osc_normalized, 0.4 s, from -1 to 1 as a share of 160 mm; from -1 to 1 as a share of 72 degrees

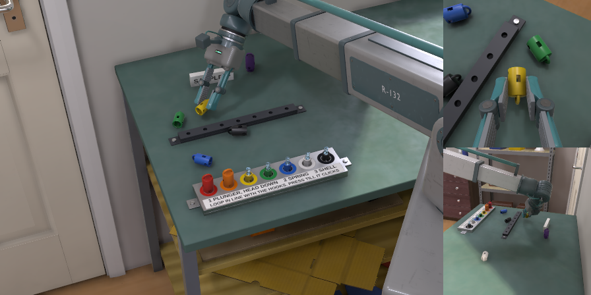R 651 -332 39, 16 64 -75, 96 -28 -3, 21. Base. Camera 82 825 1059, 31 -67 -67, -92 -38 -5

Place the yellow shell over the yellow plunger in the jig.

[-0.295, 0.340, 0.275, -0.298, 0.196, -0.056, 1.00, 0.000, 0.000, 0.000]
